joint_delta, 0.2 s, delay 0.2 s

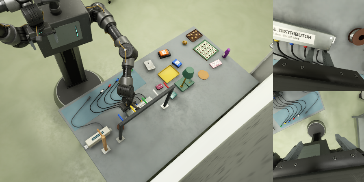R joints 157 23 -89 116 -84 67 -172, 288 -133 523, 0 0 -100, 0 -100 0, 110. L joints 90 9 -119 53 -66 17 147, 650 194 27, 0 0 -100, 18 -98 0, 27. Torso joints 727. Camera 1182 -141 1477, -39 28 -88, 48 87 7

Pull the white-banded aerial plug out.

L500499499498501501495473
